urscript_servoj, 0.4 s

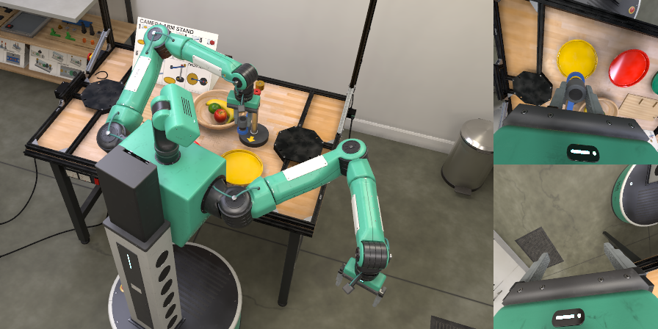R joints 105 32 74 116 75 92 30, 80 -684 185, 0 0 -100, 0 100 0, 110. L joints 116 14 -87 107 -63 91 -68, 420 -45 269, 0 -1 -100, -31 95 -1, 36. Torso joints 477. Base. Camera -740 -764 1584, 57 34 -75, 55 -84 4
servoj([1.8285, 0.5609, 1.2846, 2.0162, 1.3117, 1.6080, 0.5284]) # right
rq_move(0) # right
servoj([2.0208, 0.2464, -1.5144, 1.8637, -1.1078, 1.5918, -1.1938]) # left
rq_move(171) # left
set_torso([0.477])
set_base([0.000, 0.000, 0.0000])

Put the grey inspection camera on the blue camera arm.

servoj([2.0122, 0.2449, -1.5206, 1.8712, -1.1169, 1.5850, -1.1883]) # left
rq_move(254) # left
